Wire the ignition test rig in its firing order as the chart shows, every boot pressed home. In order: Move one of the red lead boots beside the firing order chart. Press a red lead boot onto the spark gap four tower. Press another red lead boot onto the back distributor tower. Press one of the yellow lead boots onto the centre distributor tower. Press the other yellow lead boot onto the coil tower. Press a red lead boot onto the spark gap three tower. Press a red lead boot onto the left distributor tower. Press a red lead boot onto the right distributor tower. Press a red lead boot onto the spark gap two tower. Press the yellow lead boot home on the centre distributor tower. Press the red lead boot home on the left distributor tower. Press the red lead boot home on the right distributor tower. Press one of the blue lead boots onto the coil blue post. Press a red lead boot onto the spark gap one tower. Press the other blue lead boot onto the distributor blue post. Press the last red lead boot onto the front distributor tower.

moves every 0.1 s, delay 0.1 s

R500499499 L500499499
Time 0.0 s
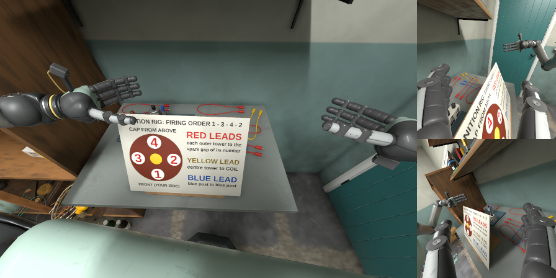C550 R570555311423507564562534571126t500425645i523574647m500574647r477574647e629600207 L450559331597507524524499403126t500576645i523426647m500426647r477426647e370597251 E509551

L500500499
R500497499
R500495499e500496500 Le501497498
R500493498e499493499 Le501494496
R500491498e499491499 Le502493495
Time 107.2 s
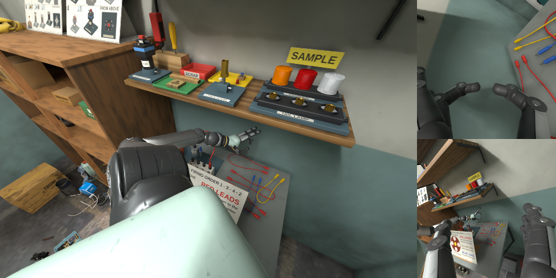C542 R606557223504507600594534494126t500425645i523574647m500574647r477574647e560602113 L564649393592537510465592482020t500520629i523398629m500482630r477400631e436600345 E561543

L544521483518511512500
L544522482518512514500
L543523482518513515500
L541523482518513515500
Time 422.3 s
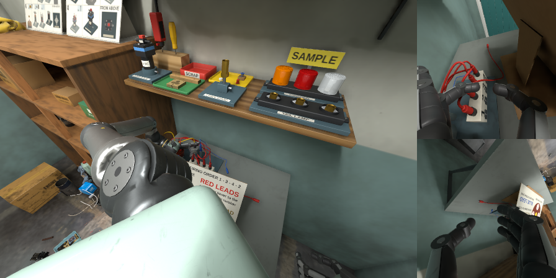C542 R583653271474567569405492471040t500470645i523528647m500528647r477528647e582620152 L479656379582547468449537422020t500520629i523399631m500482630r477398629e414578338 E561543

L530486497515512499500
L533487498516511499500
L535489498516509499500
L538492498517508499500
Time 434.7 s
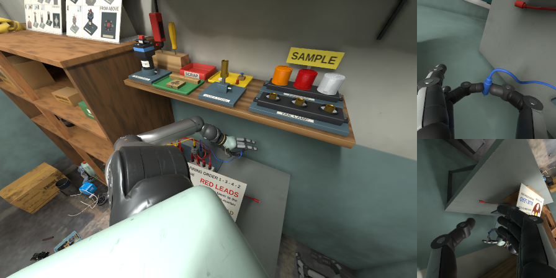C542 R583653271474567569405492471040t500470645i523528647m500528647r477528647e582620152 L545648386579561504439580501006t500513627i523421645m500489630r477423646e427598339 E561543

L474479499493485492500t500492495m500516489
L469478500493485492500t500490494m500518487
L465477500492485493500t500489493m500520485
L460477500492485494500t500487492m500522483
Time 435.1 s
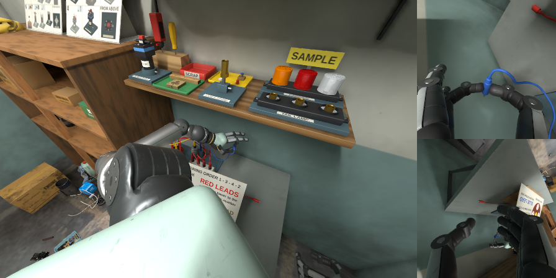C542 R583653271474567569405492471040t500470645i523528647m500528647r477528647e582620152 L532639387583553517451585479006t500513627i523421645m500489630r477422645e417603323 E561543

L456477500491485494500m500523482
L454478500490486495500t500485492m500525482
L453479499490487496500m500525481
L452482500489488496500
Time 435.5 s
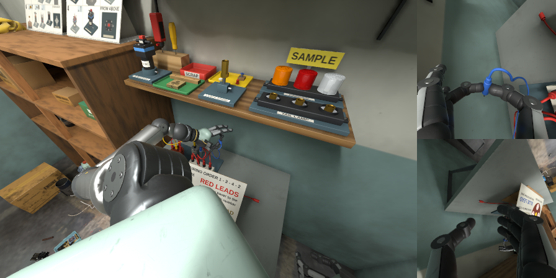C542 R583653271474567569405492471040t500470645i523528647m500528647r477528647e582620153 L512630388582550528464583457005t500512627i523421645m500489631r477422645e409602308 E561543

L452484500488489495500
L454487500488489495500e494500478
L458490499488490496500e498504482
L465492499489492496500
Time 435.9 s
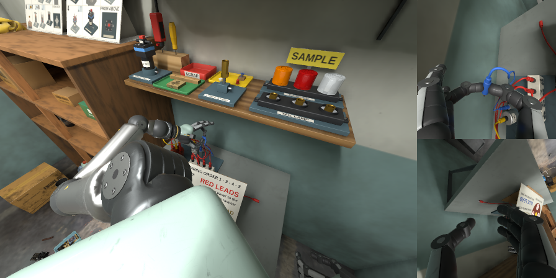C542 R583653271474567569405492471040t500470645i523528647m500528647r477528647e582620153 L492624388581550532478575438005t500512628i523421645m500489631r477422645e406602298 E561543

L474494499492494496500
L483497499495496498500t500487492m500525482r500501500
L492499499t500490494i500501500m500520486r500502501
L498499499t500493497i500502501m500515491r500504502
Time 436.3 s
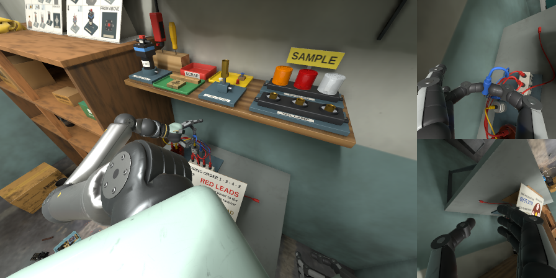C542 R583653271474567569405492471040t500470645i523528647m500528647r477528647e582620153 L484623389580549533485570431005t500512628i523422645m500489631r477423645e405601295 E561543

L500499499500500500500t500494497m500513491r500502501
Lm500513492r500500501
L496498499499499499500i500500499r500498499
L489497499498497499500
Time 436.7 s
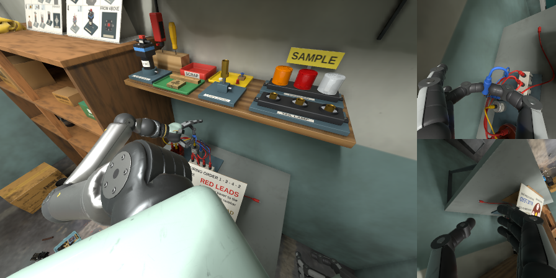C542 R583653271474567569405492471040t500470645i523528647m500528647r477528647e582620153 L484623389580549533486570430006t500512628i523423646m500489631r477424646e404601295 E561543

L481497498496494498500
L473496498494492497500
L466497499492490495500
L462498499490488494500
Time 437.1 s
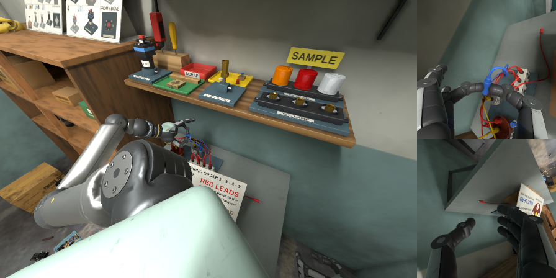C542 R583653271474567569405492471040t500470645i523528647m500528647r477528647e582620153 L473622389579549538497564423006t500512628i523423645m500489631r477423645e403600290 E561543

L459500499490487494500
L459501500490487494500
L460504499490487493500
L461508499490487492500
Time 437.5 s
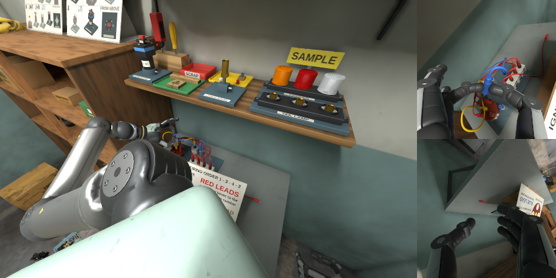C542 R583653271474567569405492471040t500470645i523528647m500528647r477528647e582620153 L455623389575548545519550416006t500512628i523423645m500489631r477423645e402599283 E561543

L463511500490487492500
L466514500490487492500
L469518501490487491500
L473522502490487490500
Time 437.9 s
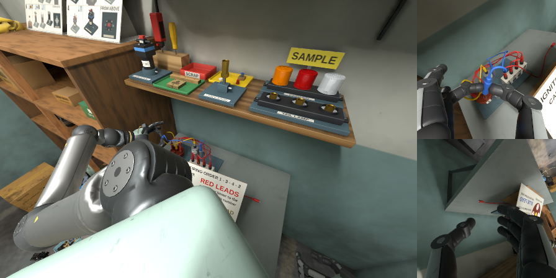C542 R583653271474567569405492471040t500470645i523528647m500528647r477528647e582620153 L440629390572545552541533415006t500512628i523423645m500489631r477423645e403600280 E561543

L479527503491488489500
L487532504492488489500
L495535506493489489500
L504536508494490489500t500492496m500516489r500499500
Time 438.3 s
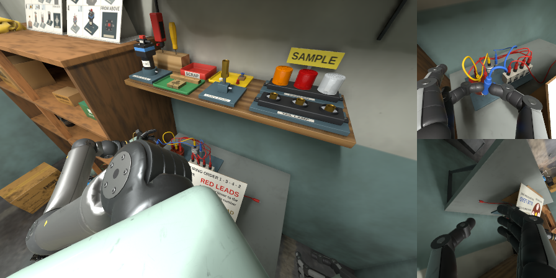C542 R583653271474567569405492471040t500470645i523528647m500528647r477528647e582620153 L434643393570540559559514421006t500512628i523423645m500489631r477423645e408606280 E561543

L513536509496490489500t500491495m500517488
L521534510498491491500
L525530511499492493500m500518487
L526524511500493494500t500489494m500521485
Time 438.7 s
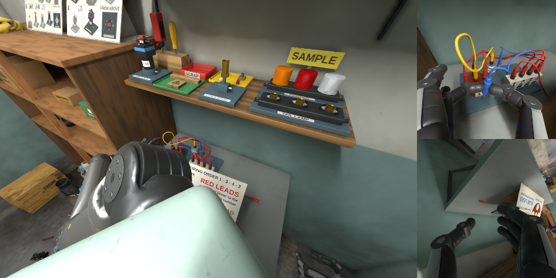C542 R583653271474567569405492471040t500470645i523528647m500528647r477528647e582620153 L442657398567533567570502429005t500512628i523423645m500489631r477422645e418617281 E561543

L525520509501494495500m500520486r500501500
L523515508501495496500t500493496i500502501m500515490r500502501
L519511506501496498500t500494497i500501501m500513491
L515507504501497498500
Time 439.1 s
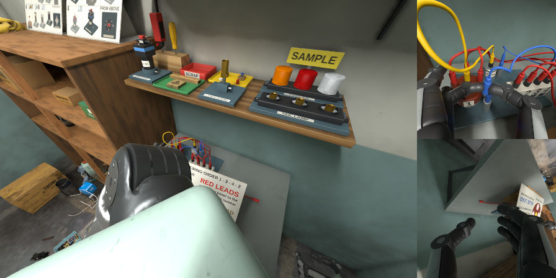C542 R583653271474567569405492471040t500470645i523528647m500528647r477528647e582620153 L452665402564528572575498434005t500512628i523424645m500489631r477423646e427625281 E561543

L510505503501498499500i500499500r500499500
hold
L500499499
hold
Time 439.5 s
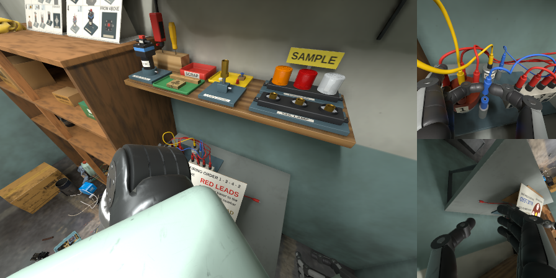C542 R583653271474567569405492471040t500470645i523528647m500528647r477528647e582620153 L454666403563527573576498435006t500512628i523423645m500489631r477422646e429626281 E561543

hold
L499502497500497499500
L500505495500494499500r500499499
L501504496
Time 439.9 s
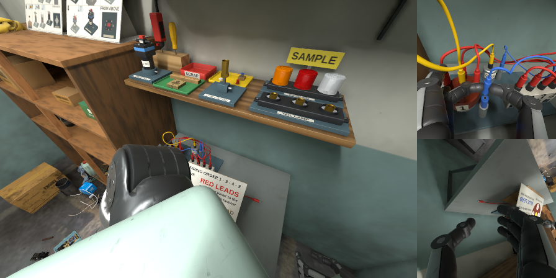C542 R583653271474567569405492471040t500470645i523528647m500528647r477528647e582620153 L454668402560527576579497439006t500512628i523423645m500489631r477422646e432628278 E561543

L501502498501498500500
L500502500
L500503500500500500500
L500502500
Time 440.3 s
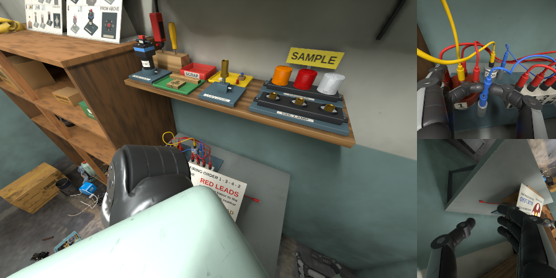C542 R583653271474567569405492471040t500470645i523528647m500528647r477528647e582620153 L455669403558526577580497440006t500512628i523423645m500489631r477421645e433628278 E561543

L500502500
L500502499
L499502498
L499504498t500493496m500515490r500501500
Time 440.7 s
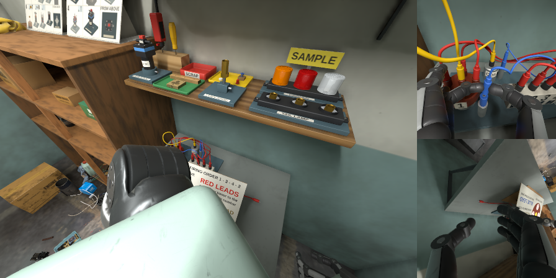C542 R583653271474567569405492471040t500470645i523528647m500528647r477528647e582620153 L455670403558526577580498440006t500512628i523423645m500489631r477421645e433628279 E561543

L499505499t500491495m500517488
Lt500490494m500520486
Lt500488493m500522484
Lt500487492m500524482
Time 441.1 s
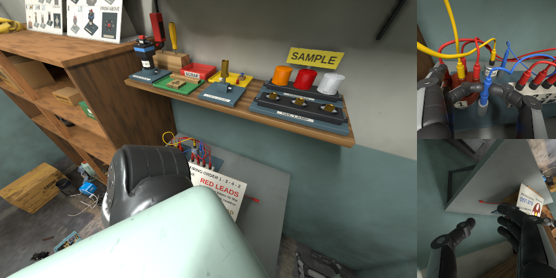C542 R583653271474567569405492471040t500470645i523528647m500528647r477528647e582620153 L455671403558526577580498440005t500512628i523423645m500489631r477423645e433628279 E561543

Lt500485491m500526480
hold
L500502499497500502500
L499504500495500503500m500526479
L499508500496500503500
L499513499497500502500
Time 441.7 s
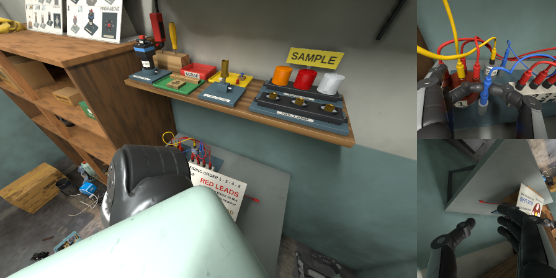C542 R583653271474567569405492471040t500470645i523528647m500528647r477528647e582620153 L454671403558531576580497440005t500512628i523423645m500489631r477423645e432628280 E561543

L499518499
L499521498498500501500t500485490m500526481
L500517499
hold
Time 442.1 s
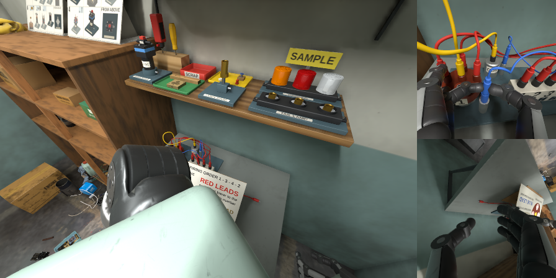C542 R583653272474567569405492471040t500470645i523528647m500528647r477528647e582620154 L454673404557532576580499440005t500512628i523423645m500489630r477422645e432628282 E561543

hold
hold
L499508498498500499500
L499502498499500499500
L500500498500500499500
